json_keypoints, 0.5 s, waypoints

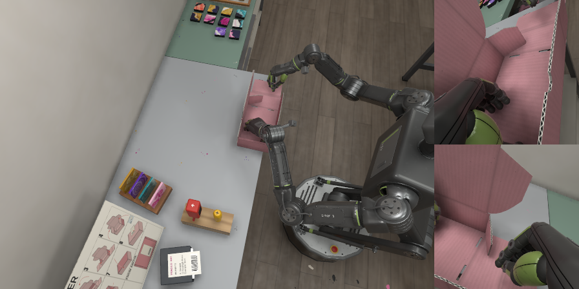R 574 -199 927, -1 36 -93, 98 19 6, 0, tips 13 50 121, 23 48 124, 3 52 126, -12 51 121, -28 53 109. L 553 20 867, 1 0 -100, -80 60 -1, 61, tips 15 -8 124, 21 -85 125, 4 -84 125, -13 -85 122, -28 -87 109. Base. Camera 433 629 2025, 20 -38 -90, -89 -45 -1
{"right": {"points": [575.0, -242.0, 1039.1, 564.1, -200.9, 926.4, 583.7, -197.1, 927.7], "thumb": [13.1, 50.4, 121.4], "index": [23.1, 47.6, 124.3], "middle": [2.7, 51.8, 125.8], "ring": [-12.4, 50.7, 121.4], "little": [-27.7, 52.8, 109.2]}, "left": {"points": [552.5, 19.8, 986.9, 520.9, 44.1, 866.7, 585.9, -4.9, 867.2], "thumb": [15.3, -8.2, 124.0], "index": [21.0, -85.0, 125.3], "middle": [4.2, -84.1, 125.0], "ring": [-12.6, -84.9, 121.8], "little": [-27.6, -87.2, 109.4]}, "base": [0.0, 0.0, 0.000]}

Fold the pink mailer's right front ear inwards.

{"right": {"points": [499.3, -283.5, 1023.6, 478.7, -236.3, 914.8, 498.3, -232.0, 914.8], "thumb": [12.9, 45.7, 121.7], "index": [22.5, 50.2, 125.3], "middle": [3.4, 49.0, 124.6], "ring": [-12.4, 51.7, 121.3], "little": [-27.3, 53.0, 109.2]}, "left": {"points": [551.6, 19.0, 975.6, 518.7, 44.3, 855.9, 583.6, -4.8, 855.3], "thumb": [14.6, -10.7, 124.1], "index": [21.1, -86.1, 125.4], "middle": [4.2, -87.6, 126.0], "ring": [-12.6, -84.4, 121.7], "little": [-27.4, -87.2, 109.7]}, "base": [0.0, -0.1, 0.000]}
